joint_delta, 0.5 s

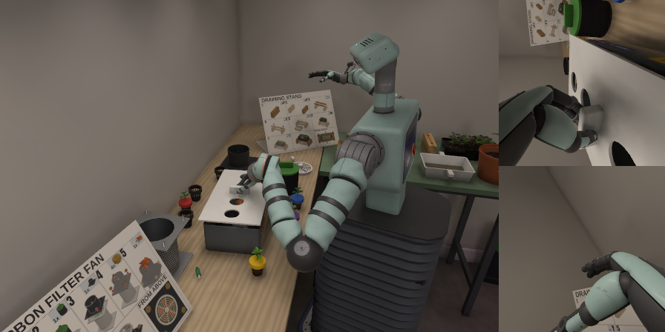R joints -15 66 46 110 113 -42 71, 443 -479 388, 62 77 -15, 78 -62 5, 81, tips 13 -10 103, 18 89 104, 3 90 105. L joints 8 57 2 140 75 -79 -14, 418 266 172, 60 24 -76, -36 93 1, 9, tips 13 -29 104, 20 -50 105, 6 -51 105. Torso joints 248. Base. Camera -148 1176 829, 44 -76 -47, -87 -50 -1

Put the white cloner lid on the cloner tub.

R500499501500502499499500 L560453403478422481534491t500486495i498508497m499506498 B500500500
